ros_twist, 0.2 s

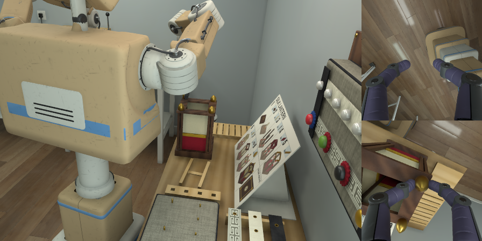R 472 -135 227, 0 0 -100, 83 55 -1, 18, tips 0 -17 146, 0 17 146. L 360 249 284, 0 1 -100, -19 -98 -1, 37, tips 0 27 146, 0 -26 146. Base. Camera -632 -545 668, 84 33 -43, 38 -93 3

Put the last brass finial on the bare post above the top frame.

right_twist: {linear: {x: 0.000, y: 0.000, z: 0.000}, angular: {x: -0.01, y: 0.01, z: -2.13}}
right_gripper: {position: 0.004}
right_thumb: {thumb_x: 0.000, thumb_y: -0.067, thumb_z: 0.027}
right_index: {index_x: 0.000, index_y: 0.094, index_z: 0.044}
left_twist: {linear: {x: 0.000, y: 0.000, z: 0.000}, angular: {x: 0.00, y: 0.00, z: 0.00}}
left_gripper: {position: 0.037}
left_thumb: {thumb_x: 0.000, thumb_y: 0.000, thumb_z: 0.000}
left_index: {index_x: 0.000, index_y: 0.000, index_z: 0.000}
cmd_vel: {linear: {x: 0.000, y: 0.000}, angular: {z: 0.00}}
